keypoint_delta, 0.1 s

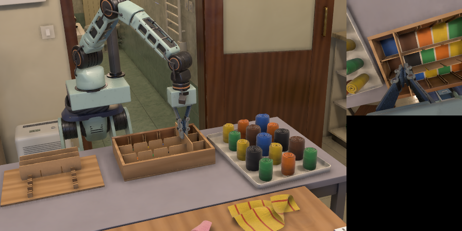R 2 712 1519, 0 100 0, -96 0 -28, 2. Base. Camera 801, -2 39 92, 100 5 0

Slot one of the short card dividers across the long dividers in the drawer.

R501517501494500497502500499 B500500500
